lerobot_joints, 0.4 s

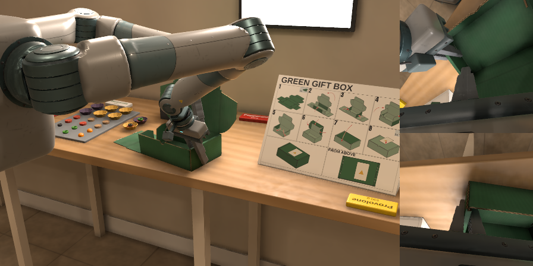R joints 95 21 -127 110 -130 60 -73, 634 -98 23, 45 0 -89, 0 100 0, 9. L joints 92 10 -104 75 101 -65 39, 675 -64 111, 0 -22 -97, 41 89 -20, 0. Torso joints 779. Base. Camera -348 -951 633, 70 61 -37, 65 -76 -3
{"right_j1.pos": 95.1, "right_j2.pos": 21.5, "right_j3.pos": -126.7, "right_j4.pos": 110.3, "right_j5.pos": -130.3, "right_j6.pos": 59.8, "right_j7.pos": -73.0, "right_grip.pos": 7, "left_j1.pos": 91.7, "left_j2.pos": 9.7, "left_j3.pos": -103.9, "left_j4.pos": 75.2, "left_j5.pos": 100.7, "left_j6.pos": -65.3, "left_j7.pos": 38.6, "left_grip.pos": 0, "t1.pos": 778.6, "forward.pos": 0.0, "left.pos": 0.0, "turn_left.pos": 0.0}

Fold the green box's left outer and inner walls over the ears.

{"right_j1.pos": 94.8, "right_j2.pos": 21.3, "right_j3.pos": -126.8, "right_j4.pos": 110.0, "right_j5.pos": -130.4, "right_j6.pos": 59.8, "right_j7.pos": -73.0, "right_grip.pos": 6, "left_j1.pos": 93.8, "left_j2.pos": 26.4, "left_j3.pos": -105.7, "left_j4.pos": 90.4, "left_j5.pos": 101.4, "left_j6.pos": -61.2, "left_j7.pos": 59.7, "left_grip.pos": 0, "t1.pos": 780.6, "forward.pos": -0.3, "left.pos": 0.2, "turn_left.pos": 0.0}
